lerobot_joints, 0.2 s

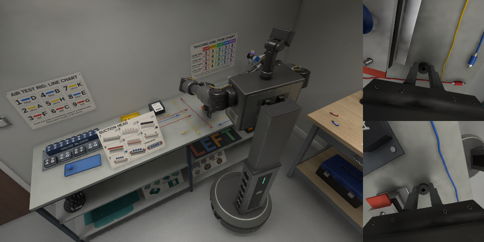R joints 79 14 -123 91 -54 -11 -99, 470 -141 27, 0 0 -100, -100 8 0, 26. L joints 75 15 -114 87 -62 -14 77, 476 132 27, 0 0 -100, -100 -8 0, 26. Torso joints 891. Base. Camera -737 683 1248, 70 -17 -69, -30 -95 -7
{"right_j1.pos": 79.3, "right_j2.pos": 14.1, "right_j3.pos": -123.1, "right_j4.pos": 90.8, "right_j5.pos": -54.3, "right_j6.pos": -10.8, "right_j7.pos": -99.2, "right_grip.pos": 24, "left_j1.pos": 74.5, "left_j2.pos": 15.0, "left_j3.pos": -113.5, "left_j4.pos": 87.3, "left_j5.pos": -61.8, "left_j6.pos": -13.6, "left_j7.pos": 76.8, "left_grip.pos": 24, "t1.pos": 890.9, "forward.pos": 0.0, "left.pos": 0.0, "turn_left.pos": 0.0}

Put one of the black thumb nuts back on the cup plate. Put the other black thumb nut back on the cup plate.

{"right_j1.pos": 84.6, "right_j2.pos": 15.5, "right_j3.pos": -121.3, "right_j4.pos": 97.4, "right_j5.pos": -58.0, "right_j6.pos": -9.0, "right_j7.pos": -95.0, "right_grip.pos": 20, "left_j1.pos": 79.5, "left_j2.pos": 16.3, "left_j3.pos": -111.6, "left_j4.pos": 94.1, "left_j5.pos": -66.2, "left_j6.pos": -11.6, "left_j7.pos": 82.4, "left_grip.pos": 20, "t1.pos": 890.0, "forward.pos": 0.0, "left.pos": 0.0, "turn_left.pos": 0.0}
